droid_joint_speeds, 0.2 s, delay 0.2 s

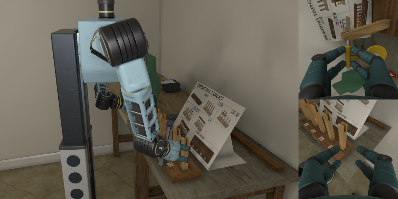R joints -33 108 -41 119 54 37 82, 298 -294 170, 49 67 -55, 84 -54 9, 35, tips 19 -26 131, 19 26 131, -19 25 131, -19 -25 131. L joints -27 33 -74 119 -91 -99 87, 207 153 181, 89 37 -27, -34 14 -93, 8, tips 18 12 130, 19 -12 130, -19 -12 131, -19 13 131. Torso joints 850. Base. Camera 145 -1137 669, 6 94 -33, 100 -6 0

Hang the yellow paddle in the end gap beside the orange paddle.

[0.00, 0.00, 0.00, 0.01, 0.01, -0.01, -0.01, 0.68, 0.000, 0.000, 0.000, 0.000, 0.000, 0.000, 0.000, 0.000, 0.000, 0.000, 0.000, 0.000, 0.22, -0.17, 0.01, -0.31, -0.10, 0.11, 0.34, 1.00, 0.000, 0.000, 0.000, 0.000, 0.000, 0.000, 0.000, 0.000, 0.000, 0.000, 0.000, 0.000, 0.000, 0.000, 0.000, 0.00]
